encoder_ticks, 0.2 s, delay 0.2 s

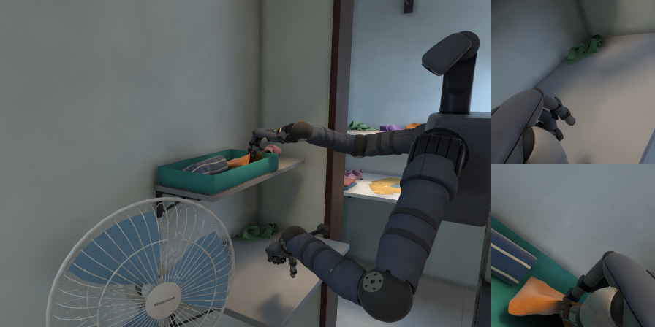R joints 76 21 -69 93 10 -73 67, 711 -44 1180, 60 0 -80, 80 1 60, 0, tips 16 38 126, 18 52 126, 7 45 63, -10 43 56, -22 42 51. L joints 7 51 -30 113 61 -41 -1, 451 170 872, 2 -32 -95, -81 55 -20, 33, tips 15 -13 124, 15 -80 125, 6 -44 75, -10 -40 66, -21 -39 59. Torso joints 762. Base. Camera 19 1109 1419, 52 -83 -21, -85 -53 0
2910,2292,1265,3104,2159,1217,2812,0,16,38,126,18,52,126,7,45,63,-10,43,56,-22,42,51,2128,2624,1705,3336,2746,1585,2037,33,15,-13,124,15,-80,125,6,-44,75,-10,-40,66,-21,-39,59,762,0,0,2048

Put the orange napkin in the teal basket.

2910,2291,1268,3108,2179,1202,2803,0,17,55,120,19,38,121,7,45,63,-10,44,55,-22,42,51,2128,2624,1705,3336,2746,1585,2037,33,15,-13,124,15,-79,125,6,-44,74,-10,-40,66,-21,-39,59,762,0,0,2048
